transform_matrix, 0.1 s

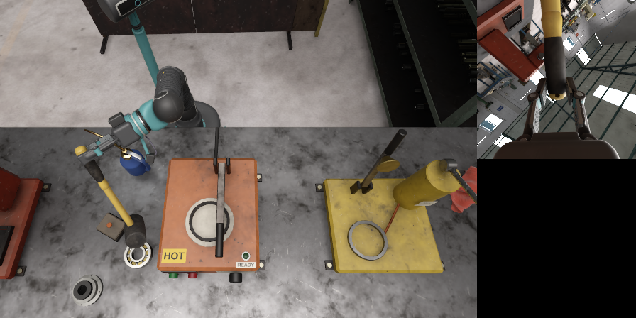R -118 -543 370, -91 -41 -8, 27 -73 63, 33. Camera 208 -902 994, 6 42 -91, 99 -16 0
matrix: 0.318 0.267 -0.910 -0.118 -0.551 -0.729 -0.406 -0.543 -0.772 0.630 -0.085 0.370; gripper: 0.033

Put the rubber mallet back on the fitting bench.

matrix: 0.349 0.332 -0.876 -0.101 -0.516 -0.712 -0.476 -0.511 -0.782 0.618 -0.078 0.401; gripper: 0.001
